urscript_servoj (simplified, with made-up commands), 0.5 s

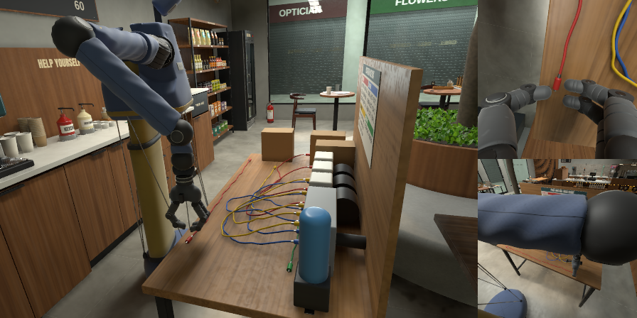R joints 51 102 -98 103 -45 -6 98, 295 -838 52, -2 -6 -100, 99 -13 -1, 19, tips 0 -21 159, 15 20 160, -15 20 160. Torso joints 913. Base. Camera 543 -1743 637, -5 94 -34, 100 4 -5
servoj([0.8943, 1.7720, -1.7018, 1.7989, -0.7885, -0.1099, 1.7058])
rq_move(223)
set_thumb([0.000, -0.021, 0.159])
set_index([0.015, 0.020, 0.160])
set_middle([-0.015, 0.020, 0.160])
set_torso([0.913])
set_base([0.000, 0.000, 0.0000])

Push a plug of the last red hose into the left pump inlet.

servoj([0.8868, 1.7601, -1.7125, 1.7903, -0.7685, -0.1143, 1.7057])
set_index([0.015, 0.020, 0.161])
set_base([0.000, 0.000, 0.0002])
